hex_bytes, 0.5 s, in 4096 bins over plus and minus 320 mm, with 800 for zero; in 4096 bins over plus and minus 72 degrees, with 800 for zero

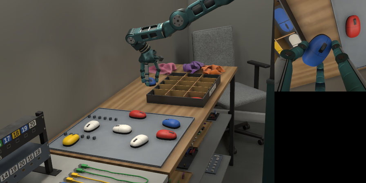R 23 540 1762, -1 100 -4, -96 -2 -27, 63, tips 0 -39 161, 33 19 164, -37 21 164. Base. Camera 701, -2 32 95, 100 7 0

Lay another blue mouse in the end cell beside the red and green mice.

7996939017D87DECF7AC6800800800800800800800800800800800800
